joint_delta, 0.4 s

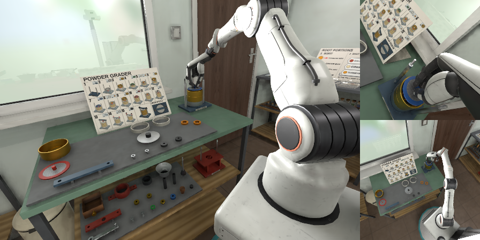R joints 42 42 59 17 72 -91, 691 -397 150, 3 1 -100, 96 27 3, 2, tips 22 57 176, 34 80 178, 9 82 177, -14 58 86, -31 57 78. Torso joints 405. Base. Camera 56 403 392, 63 -64 -43, -73 -68 -6

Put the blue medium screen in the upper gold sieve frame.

R500501506506492497498t500503499i499498499m500498499r500500500l500500500 B500500500
